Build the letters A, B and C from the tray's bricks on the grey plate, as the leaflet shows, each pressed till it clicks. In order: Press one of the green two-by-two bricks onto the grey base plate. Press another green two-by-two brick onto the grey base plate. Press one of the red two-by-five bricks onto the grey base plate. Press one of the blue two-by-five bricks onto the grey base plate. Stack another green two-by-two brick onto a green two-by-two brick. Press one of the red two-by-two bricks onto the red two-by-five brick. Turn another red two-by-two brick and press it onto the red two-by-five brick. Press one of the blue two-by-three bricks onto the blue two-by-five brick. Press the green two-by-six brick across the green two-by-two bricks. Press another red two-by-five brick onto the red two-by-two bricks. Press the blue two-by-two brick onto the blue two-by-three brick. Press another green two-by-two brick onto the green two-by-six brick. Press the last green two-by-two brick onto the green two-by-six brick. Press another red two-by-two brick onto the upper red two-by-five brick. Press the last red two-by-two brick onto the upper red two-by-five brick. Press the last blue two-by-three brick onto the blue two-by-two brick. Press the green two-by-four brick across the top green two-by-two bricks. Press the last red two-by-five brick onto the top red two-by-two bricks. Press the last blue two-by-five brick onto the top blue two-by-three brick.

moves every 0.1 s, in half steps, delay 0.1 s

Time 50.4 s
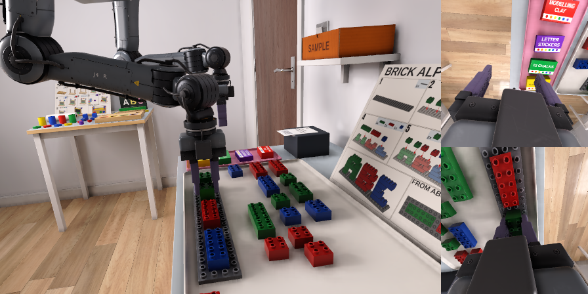C516 R487566391500600500401500488030e402489401 L498548490500600500501500400094e413492522

hold
R496510500
R498502500500500500514
R500500500
hold
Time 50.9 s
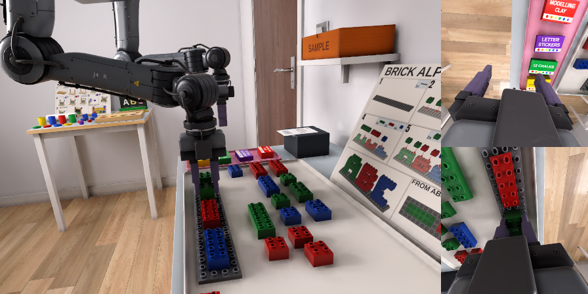C516 R487566391500600500401500488030e402489401 L498548490500600500501500400094e413492522

hold
hold
hold
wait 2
R500482500
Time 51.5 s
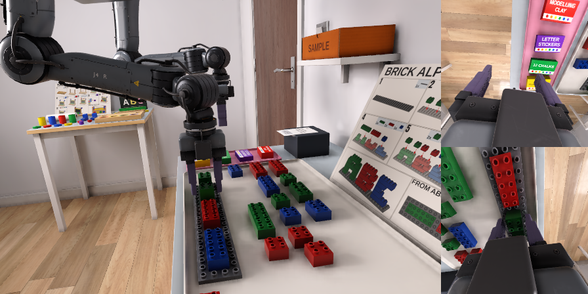C516 R487566391500600500401500488044e402489401 L498548490500600500501500400094e413492522

R500460500
R502436496
R507422491
R529440469500498502500
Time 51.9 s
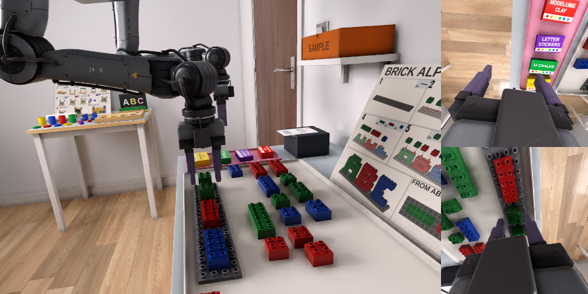C516 R487558391500600500401500488044e401489394 L498548490500600500501500400094e413492522

R552470444
R565490432500498500500
R566500428
R564504426
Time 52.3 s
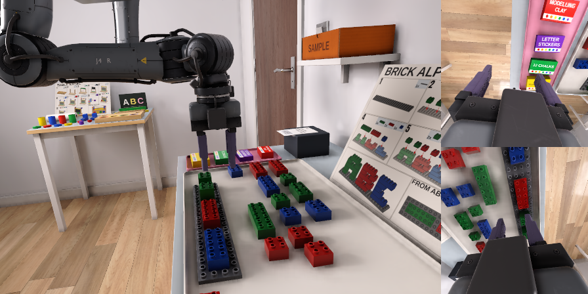C516 R497549380500600500401500487044e410491389 L498548490500600500501500400094e413492522

R566504426
R566504426500498500500
R566502426
R564502426
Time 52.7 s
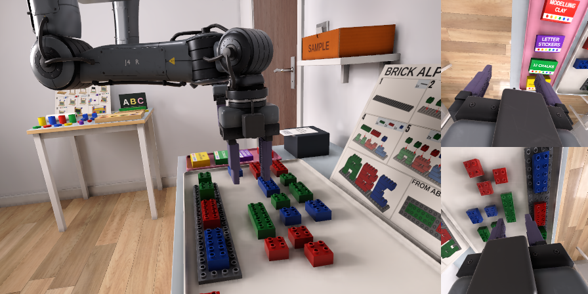C516 R510550366499600500401499486044e428493390 L498548490500600500501500400094e413492522

R564502426
R564504428498498498500
R563512431
R543544451
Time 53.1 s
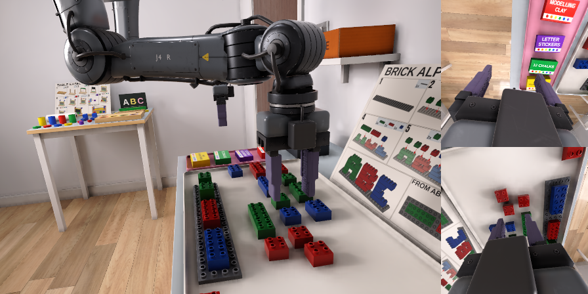C516 R526551347499600500401499485044e446491385 L498548490500600500501500400094e413492522

R521570475500500500500
R504568496500498500500
R500548500
R498526500
